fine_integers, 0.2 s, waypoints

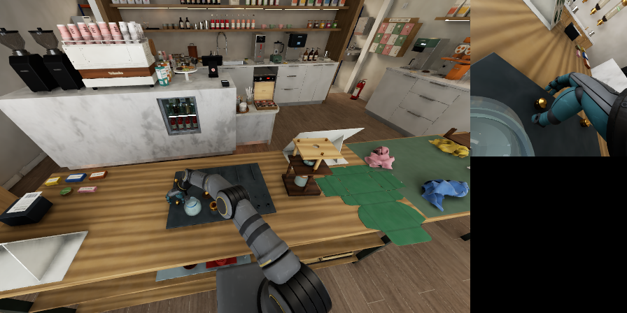R 537 383 836, -1 0 -100, 17 99 0, 54, tips 13 7 105, 20 74 105, 5 74 105. Base. Head -9 41. Camera 23 147 1571, 74 -11 -66, -15 -99 0
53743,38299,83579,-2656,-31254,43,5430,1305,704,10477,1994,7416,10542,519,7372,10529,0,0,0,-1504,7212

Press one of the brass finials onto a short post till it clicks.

53733,38238,82679,-2664,-31280,30,3550,1306,1572,10443,1994,6316,10542,519,6272,10529,2,20,-1,-1483,7209
